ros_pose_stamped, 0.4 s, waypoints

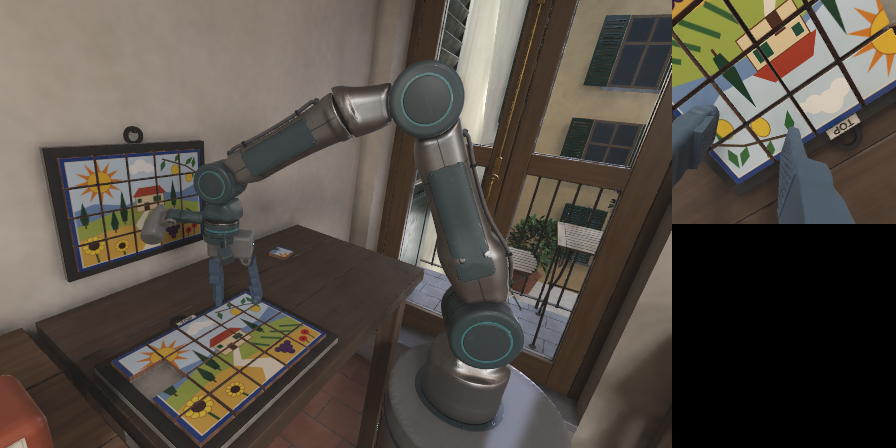R 505 182 921, 0 1 -100, 81 58 1, 61. Base. Camera 27 609 1332, 44 -83 -35, -86 -50 10
pose: {position: {x: 0.5046, y: 0.1822, z: 0.9209}, orientation: {x: -0.456, y: -0.890, z: -0.006, w: 0.002}}
gripper: {position: 0.0606}
base: {forward: 0.0000, left: 0.0000, turn_left: 0.000}

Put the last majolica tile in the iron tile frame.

pose: {position: {x: 0.5606, y: 0.0341, z: 0.9176}, orientation: {x: -0.240, y: -0.971, z: -0.022, w: -0.004}}
base: {forward: 0.0002, left: 0.0001, turn_left: 0.000}
